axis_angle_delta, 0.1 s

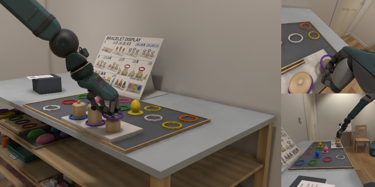R 506 83 870, -5 37 -93, 90 -39 -21, 0, tips 18 36 106, 19 53 108, 6 44 67. Base. Camera 551 -781 1135, 7 97 -23, 100 -7 0

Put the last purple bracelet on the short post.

position: 0.0 0.0 0.1; gripper: 0.2; thumb: 0.0 -0.4 0.0; index: -0.1 0.5 0.0; middle: 0.0 0.0 -0.1
base: 0.0 0.0 0.0
